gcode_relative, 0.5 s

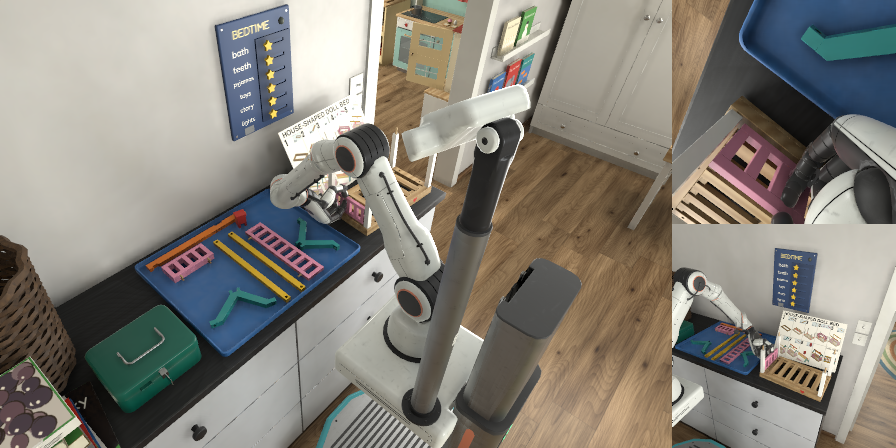R 554 -298 96, -4 -100 -4, -3 4 -100, 0, tips 25 53 154, 26 81 156, 9 64 89, -14 61 79, -31 59 72. Base. Camera -237 675 1086, 49 -57 -67, -75 -66 2

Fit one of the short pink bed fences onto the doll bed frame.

G91 G1 X-0.3 Y-0.2 Z-1.9
M100 (thumb) -0.7 -9.7 3.6
M100 (index) -1.2 9.1 3.8
